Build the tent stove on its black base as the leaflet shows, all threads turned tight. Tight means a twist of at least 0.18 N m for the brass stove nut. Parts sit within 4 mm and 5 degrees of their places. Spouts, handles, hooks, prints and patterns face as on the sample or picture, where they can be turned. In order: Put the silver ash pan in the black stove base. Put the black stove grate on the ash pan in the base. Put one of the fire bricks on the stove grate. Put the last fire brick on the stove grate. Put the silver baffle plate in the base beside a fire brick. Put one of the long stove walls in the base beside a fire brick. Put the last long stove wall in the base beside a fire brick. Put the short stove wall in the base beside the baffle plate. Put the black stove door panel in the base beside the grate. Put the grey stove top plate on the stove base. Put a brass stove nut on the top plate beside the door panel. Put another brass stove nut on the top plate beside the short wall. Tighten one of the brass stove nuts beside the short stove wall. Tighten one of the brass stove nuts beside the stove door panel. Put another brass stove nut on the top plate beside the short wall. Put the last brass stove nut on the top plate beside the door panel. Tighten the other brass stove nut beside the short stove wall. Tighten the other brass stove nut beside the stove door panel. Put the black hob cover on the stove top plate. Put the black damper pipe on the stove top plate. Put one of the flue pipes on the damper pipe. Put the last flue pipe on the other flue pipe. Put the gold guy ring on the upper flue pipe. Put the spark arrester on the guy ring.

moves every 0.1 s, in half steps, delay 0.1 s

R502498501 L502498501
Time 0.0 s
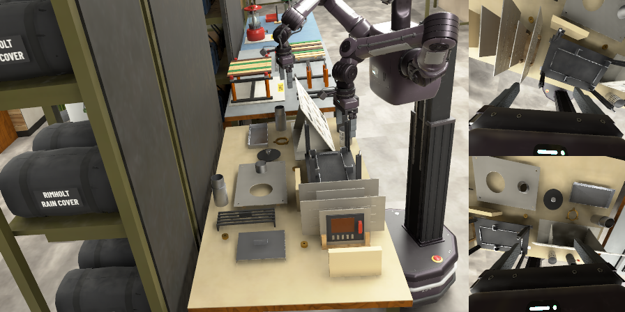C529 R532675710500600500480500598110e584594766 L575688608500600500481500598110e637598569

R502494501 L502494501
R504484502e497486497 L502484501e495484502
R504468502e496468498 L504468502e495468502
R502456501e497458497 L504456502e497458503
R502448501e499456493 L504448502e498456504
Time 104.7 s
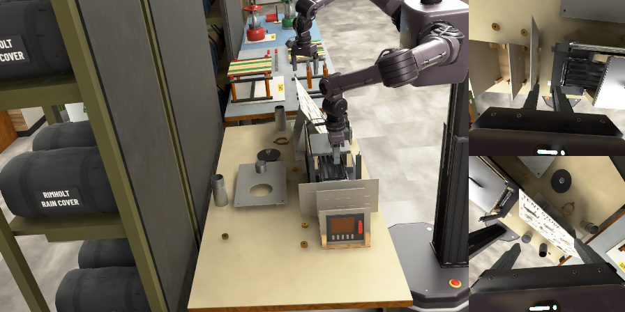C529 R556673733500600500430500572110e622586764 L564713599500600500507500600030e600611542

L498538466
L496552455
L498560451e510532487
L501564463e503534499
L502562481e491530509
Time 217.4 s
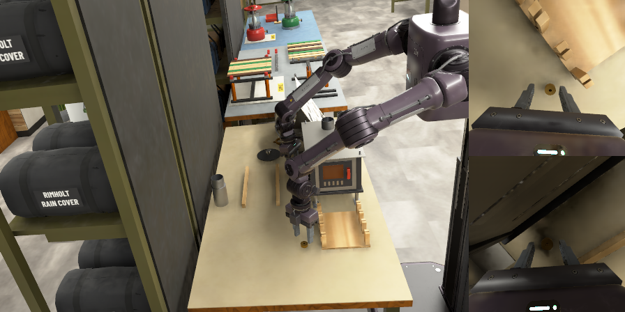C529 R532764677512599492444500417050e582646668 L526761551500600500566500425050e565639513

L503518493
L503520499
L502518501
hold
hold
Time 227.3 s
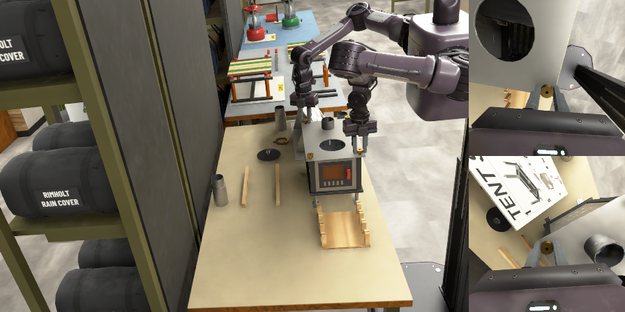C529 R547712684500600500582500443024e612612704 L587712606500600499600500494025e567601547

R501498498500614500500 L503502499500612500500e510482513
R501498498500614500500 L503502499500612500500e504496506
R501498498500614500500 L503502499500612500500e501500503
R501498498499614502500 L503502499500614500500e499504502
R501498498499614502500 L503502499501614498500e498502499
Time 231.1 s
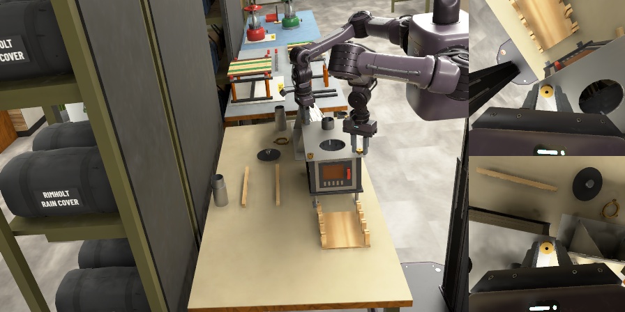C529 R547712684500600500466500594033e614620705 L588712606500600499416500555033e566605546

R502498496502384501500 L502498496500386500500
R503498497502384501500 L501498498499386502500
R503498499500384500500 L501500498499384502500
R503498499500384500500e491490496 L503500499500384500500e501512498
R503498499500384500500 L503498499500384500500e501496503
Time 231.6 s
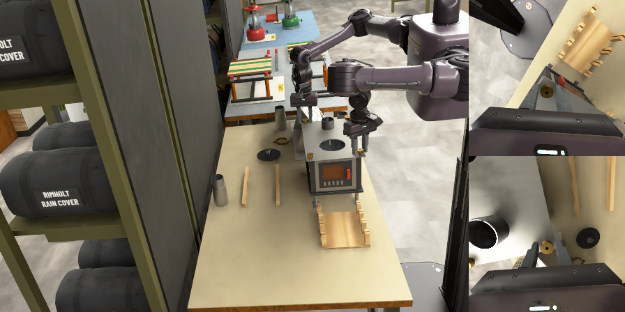C529 R547712683500600500402500521033e614618705 L587712606500600500409500459033e564616542

R502496496500384500500 L503498497500384500500e503496503
R503498497502384501500 L503500497500384500500
R501498498501384503500e498496499 L502500496500384500500e501498503
R503500499500384500500e498504499 L502500496500384500500e502494505
R503498499500384500500e490490493 L503498499499384502500e503496503
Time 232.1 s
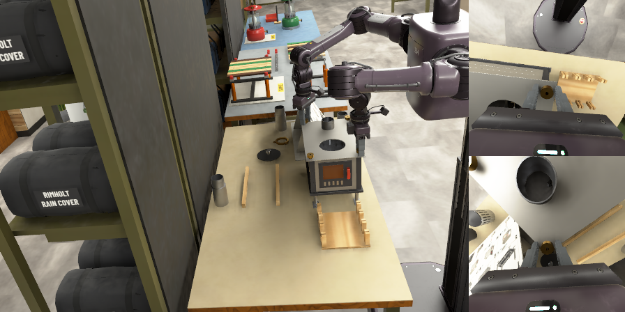C529 R547712683500600500448500415033e613616705 L588712606500600500509500400033e564615542

R503496499500384500500e493488497 L503498499500384500500e501504503
R502496496500384500500e491486496 L501498498500384500500e502496501
R503500497500384500500e493492497 L502500496500384500500e501496503
R501496498500384500500e496502498 L503498497500384500500e501502503
R503498499500384500500e492486494 L503498499500384500500e500502504
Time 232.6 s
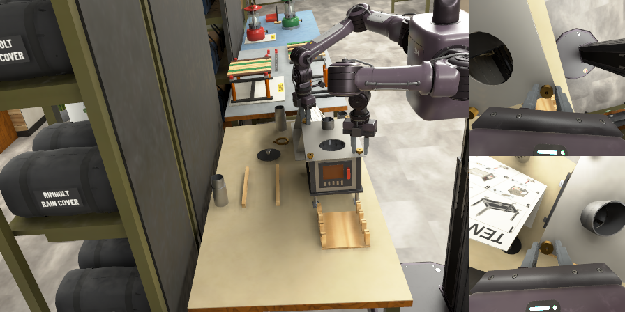C529 R547712683500600500554500416033e612613704 L587712606500600500593500464033e564615542

R503498497500384500500e488484493 L501498498500384500500e501502503
R502496496500410500467 L502498496500410500467
R503498499500458500500 L502500496500458500500
R501498498
hold
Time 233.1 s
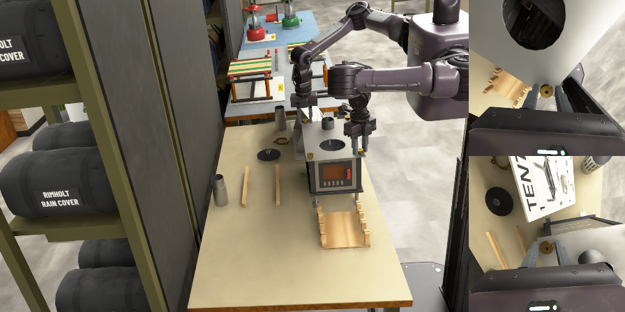C529 R547712683500600500599500486033e612611704 L587712606500600500588500547033e564616542

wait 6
R503500497
hold
hold
R503500497500550500500 L503498499500550500500
R503500497500600500500e495506498 L503498499500600500500e505468513
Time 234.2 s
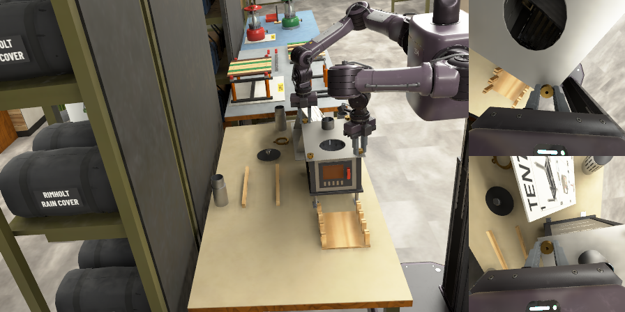C529 R547712683500600500599500485025e612611704 L587712606500600500588500547025e564616542

R502500496500616500500 L503498499500614500500
R502500496500616500500 L503498499500614500500e507462514
R502500496500616500500 L503498499500616500500
R502500496500616500500 L503498499500616500500
R502500496500616500500 L503498499501616498500e512460516
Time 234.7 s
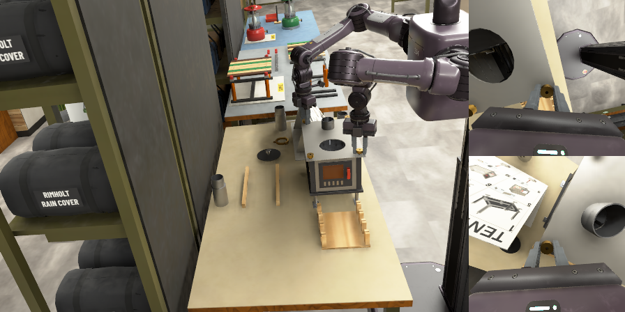C529 R547712683500600500537500407025e612613704 L587712606500600499585500447025e565607545

R501500498500616500500 L504498500501616498500
R501500498500616500500 L504498500500616500500
R501500498500616500500e496506498 L503498499500616500500
R503500499500616500500 L503498499501616498500e509482509
R503500499500616500500 L503498497500616500500e500500500
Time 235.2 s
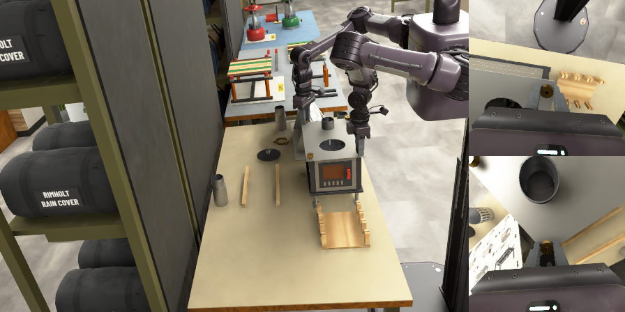C529 R547712683500600500441500419025e613616705 L587712606500600500501500400025e569596550

R503500499500616500500 L503498497500616500500e501500503
R503500499500616500500 L503498497501616498500e503498503
R503500499500616500500 L503498497500616500500e498504499
R503500499500616500500 L503498497500616500500e498506499
R503500499500618500500 L503498497501616498500e500502500
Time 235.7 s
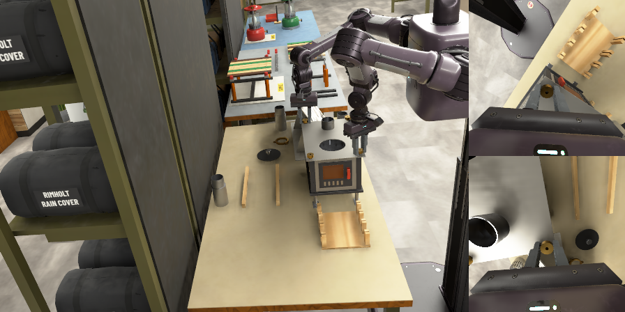C529 R547712683500600500404500528025e613618705 L587712606499600500406499466025e570596551

R503500499500618500500 L503498497500616500500e498506499
R503500497500616500500 L503498497500616500500e501500503
R503500497500616500500 L503498497499616497500e501498503
R503500497500616500500 L503498499500616500500e498506499
R503500497500616500500 L503498499500616500500
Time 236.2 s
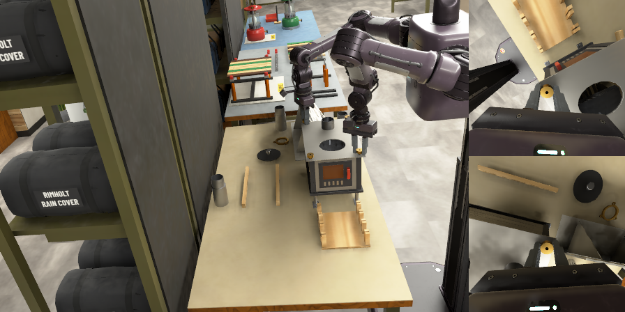C529 R547712683500600500484500599025e614620705 L587712606500600500428500570025e570595551

R503500497500616500500 L503498499500616500500e515478515
R503500497500608500510 L503498499500608500510
R503500497500566500508 L503498499500566500508
R503500497500522500500 L503498499500522500500
hold
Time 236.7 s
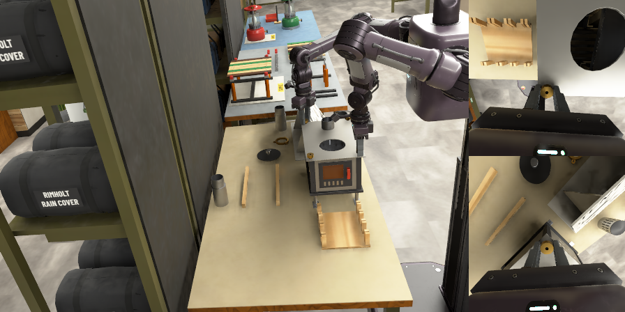C529 R547712683500600500571500570031e614622705 L587712606500600500516500599026e573591553

hold
hold
L502498496500500500500
hold
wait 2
R501498498499450502500 L501500498500450500500
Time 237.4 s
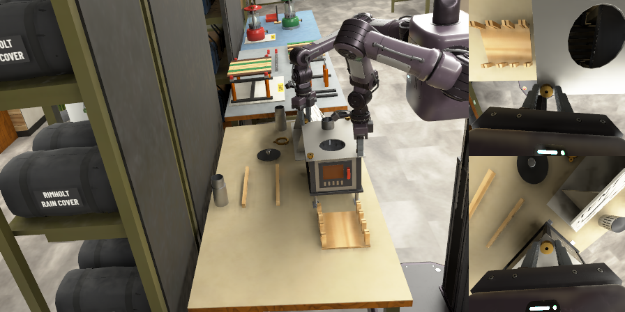C529 R547713683500600500572500569033e614622705 L588712606500600500517500599033e573591553

R501498498499400502500e495490498 L501500498500400500500e467554470
R503498497500386500500 L503500497500386500500
R502496496502386501500 L502500496499384502500
R503498497502384501500 L501498498499384502500
R503498499500384500500 L503498499500384500500
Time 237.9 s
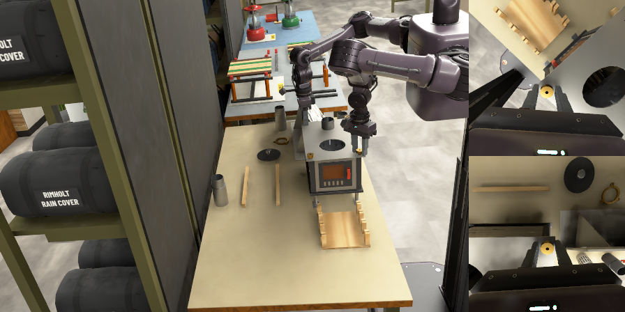C529 R547712683500600500488500599033e614621705 L587712606500600500431500572033e567601548

R503498499500384500500e488490497 L503500497500384500500
R501498498500384500500 L503500497500384500500e493530490
R501496498502384501500 L501500498499384502500
R503498497502384501500 L501498498499384502500
R503498497500384500500 L503498497502384501500
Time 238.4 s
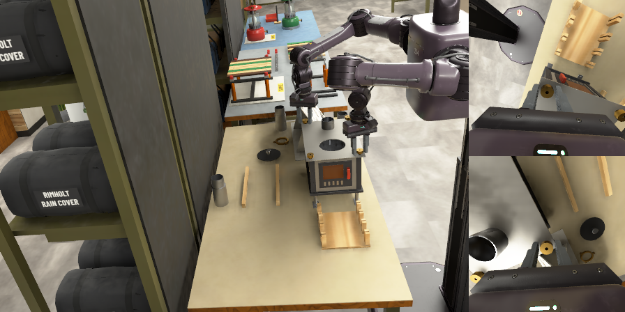C529 R547712683500600500405500532033e613618705 L587712606500600499405500469033e564611544

R503498499500384500500 L503500497500384500500e497522492
R501498498500384500500e495498498 L502500496500386500500e502496505
R502498496500384500500e491488496 L501498498499386502500e502496505
R503498497500384500500 L503498499499384502500e500498504
R501496498502384501500 L503500499500384500500e500504500
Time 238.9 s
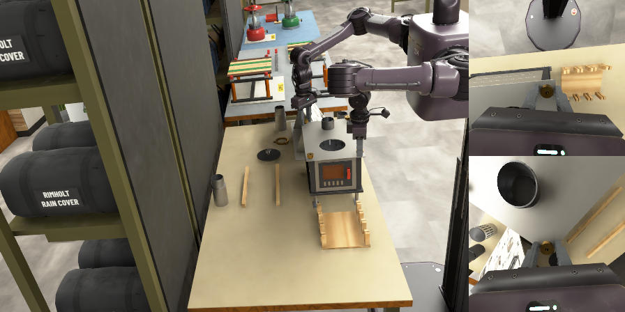C529 R547712683500600500430500429033e613617705 L587712606500600500486500401033e564615542

R503498499500384500500 L503500497500384500500e500500500
R503498497500384500500e496498498 L502498496500384500500e500502500
R503496499499384502500e497500497 L501498498500384500500e501494503
R503498499500384500500 L503500499500384500500e500504500
R503498497500384500500e491486496 L503498497500384500500e504500502
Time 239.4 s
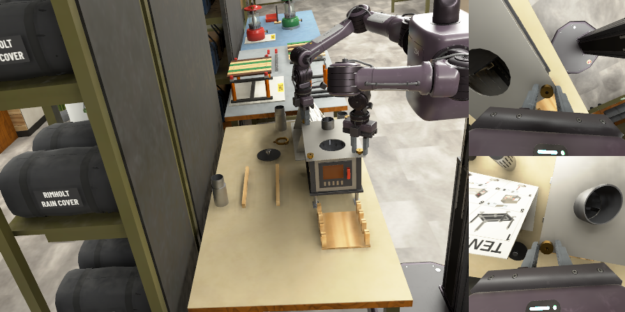C529 R547712684500600500534500406033e612614704 L587712606500600500583500444033e564615542

R502498496500384500500e493488497 L502498496500384500500e500502500
R502496496500384500500e495498498 L502498496500384500500e501498503
R501498498500392500467e490488493 L503500497500392500467
R503498499500434500500 L503500499500434500500e500508500
R503496499500478500500 L501498498500478500500
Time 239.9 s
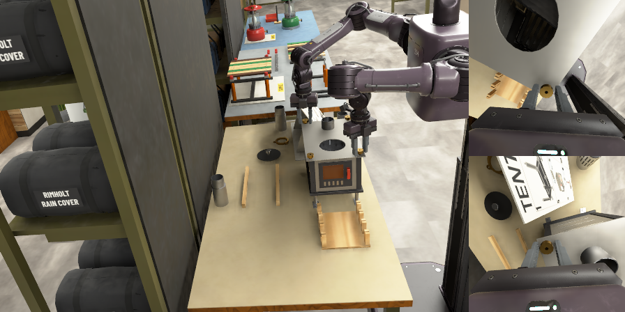C529 R547713683500600500598500482033e611611704 L588712606500600500590500544033e564616542

L501498498
hold
hold
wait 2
R503500499500550500500 L503500497500550500500
R503500499500600500500 L503500497500600500500
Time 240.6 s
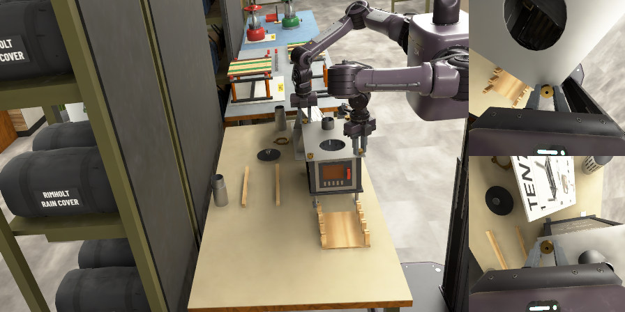C529 R547712683500600500599500486025e611610703 L587712606500600500588500547024e564616542

R503500499500616500500 L503500497500614500500
R503500499500616500500 L503500497500616500500e507462514
R503500499500616500500 L503500497500616500500
R503500497500618500500 L503500499500616500500
R503500497500618500500 L503500499500616500500e513460519
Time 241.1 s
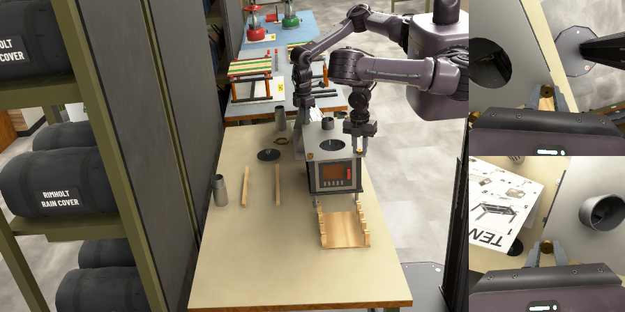C529 R547712683500600500526500404025e612614704 L587712606500600500579500438024e565607545

R503500497500616500500 L503500499500616500500
R503500497500616500500e496504498 L503500499500616500500
R503500497500616500500 L503500499500616500500
R503500497500616500500 L503500499500616500500e509484510
R503500497500616500500 L503500499500616500500e499504502
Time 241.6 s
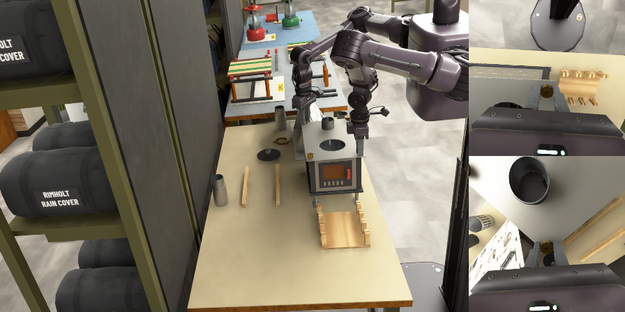C529 R547712683500600500424500434025e613616705 L587712606500600500479500402024e569596550

R503500497500616500500 L503500499500616500500e501500503
R503500497500616500500 L503500499500616500500e501498503
R503500497500616500500 L503500499500616500500e496508498
R503500497500616500500 L503500499500616500500e498504499
R502500496500616500500 L503500499500616500500e501500503
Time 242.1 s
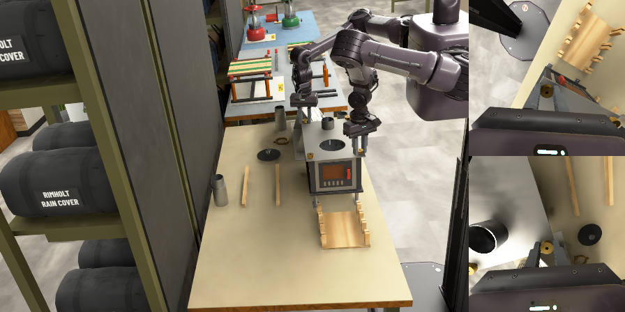C529 R547712683500600500408500539025e614618705 L587712606500600500403499477024e569596550

R502500496500616500500 L503500499501616498500e498506499
R502500496500616500500 L503500499501616498500e501500503
R502500496500616500500 L503500499500616500500e501500503
R503500497500616500500 L503500499500616500500e498506499
R503500497500616500500 L503500499500616500500e504496506
